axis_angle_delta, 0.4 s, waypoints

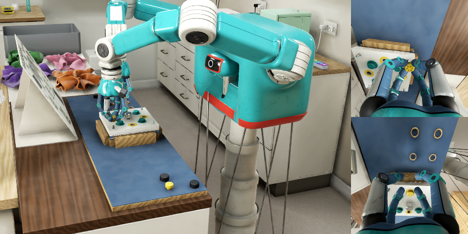R 432 -132 108, -1 0 -100, -70 71 0, 36, tips 0 -25 123, 24 0 123, 0 24 123, -25 0 123. L 502 47 113, 0 -1 -100, 65 76 -1, 14, tips 0 14 122, 14 0 122, 0 -14 122, -14 0 122. Base. Camera 847 1300 656, -37 -84 -39, -92 39 3

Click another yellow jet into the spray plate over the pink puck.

right position: 0.4 -9.5 -0.7; rotation: 0.01 0.00 1.00 8.3; gripper: 3.6; thumb: 0.0 0.0 0.0; index: 0.1 0.0 0.0; middle: 0.0 0.0 0.0; ring: -0.1 0.0 0.0
left position: -6.1 -1.4 -0.1; rotation: 0.03 0.03 -1.00 6.6; gripper: 0.0; thumb: 0.0 -2.0 -1.4; index: -3.0 0.0 -2.2; middle: 0.0 2.8 -2.0; ring: 2.9 0.0 -2.0
base: 0.0 0.0 0.0
